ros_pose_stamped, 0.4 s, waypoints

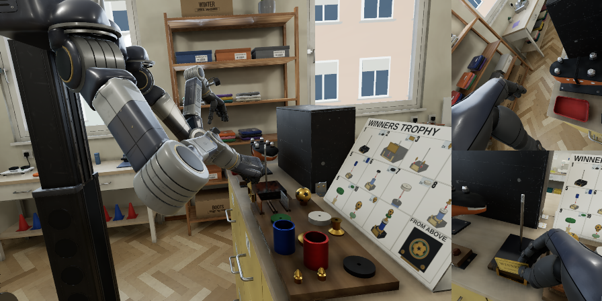R 439 44 84, 10 56 -83, 99 0 12, 0, tips 15 40 124, 23 53 125, 7 52 125, -10 42 56, -22 42 51. L 375 429 261, 0 0 -100, -72 -69 0, 96, tips 15 12 123, 21 -106 124, 4 -106 125, -13 -107 122, -28 -104 102. Base. Camera 287 -770 361, 9 98 -20, 99 -11 -7
right_pose: {position: {x: 0.4390, y: 0.0445, z: 0.0843}, orientation: {x: -0.665, y: -0.686, z: -0.245, w: 0.165}}
right_gripper: {position: 0.0000}
right_thumb: {thumb_x: 0.0152, thumb_y: 0.0401, thumb_z: 0.1239}
right_index: {index_x: 0.0234, index_y: 0.0533, index_z: 0.1250}
right_middle: {middle_x: 0.0066, middle_y: 0.0522, middle_z: 0.1253}
right_ring: {ring_x: -0.0100, ring_y: 0.0424, ring_z: 0.0561}
right_little: {little_x: -0.0218, little_y: 0.0419, little_z: 0.0508}
left_pose: {position: {x: 0.3746, y: 0.4292, z: 0.2608}, orientation: {x: 0.920, y: -0.392, z: -0.001, w: 0.002}}
left_gripper: {position: 0.0960}
left_thumb: {thumb_x: 0.0150, thumb_y: 0.0120, thumb_z: 0.1231}
left_index: {index_x: 0.0211, index_y: -0.1057, index_z: 0.1242}
left_middle: {middle_x: 0.0040, middle_y: -0.1062, middle_z: 0.1253}
left_ring: {ring_x: -0.0125, ring_y: -0.1069, ring_z: 0.1215}
left_little: {little_x: -0.0281, little_y: -0.1044, little_z: 0.1022}
base: {forward: 0.0000, left: 0.0000, turn_left: 0.000}

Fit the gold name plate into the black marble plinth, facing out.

right_pose: {position: {x: 0.4370, y: 0.0438, z: 0.0815}, orientation: {x: -0.648, y: -0.688, z: -0.287, w: 0.157}}
right_thumb: {thumb_x: 0.0173, thumb_y: 0.0581, thumb_z: 0.1167}
right_index: {index_x: 0.0215, index_y: 0.0449, index_z: 0.1219}
right_middle: {middle_x: 0.0055, middle_y: 0.0429, middle_z: 0.1206}
right_ring: {ring_x: -0.0105, ring_y: 0.0419, ring_z: 0.0567}
right_little: {little_x: -0.0212, little_y: 0.0411, little_z: 0.0515}
left_pose: {position: {x: 0.3745, y: 0.4292, z: 0.2608}, orientation: {x: 0.920, y: -0.392, z: -0.001, w: 0.002}}
base: {forward: -0.0001, left: -0.0001, turn_left: 0.000}
